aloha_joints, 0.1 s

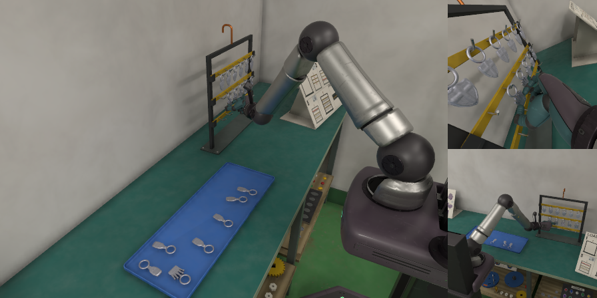R joints 25 54 -2 91 23 -41 64, 688 -343 956, 94 -6 -34, -6 -100 3, 16, tips 16 26 106, 17 68 107, 6 45 63, -10 43 56, -22 42 51. Torso joints 675. Base. Camera 148 719 1496, 40 -74 -54, -89 -46 -1
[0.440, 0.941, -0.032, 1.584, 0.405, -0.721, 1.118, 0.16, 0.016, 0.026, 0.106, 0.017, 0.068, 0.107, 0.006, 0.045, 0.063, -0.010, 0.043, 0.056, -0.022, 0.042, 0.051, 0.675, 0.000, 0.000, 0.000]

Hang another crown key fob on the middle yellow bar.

[0.436, 0.937, -0.036, 1.584, 0.408, -0.726, 1.112, 0.01, 0.017, 0.036, 0.102, 0.019, 0.056, 0.102, 0.006, 0.045, 0.062, -0.010, 0.043, 0.056, -0.022, 0.042, 0.051, 0.675, 0.000, 0.000, 0.000]
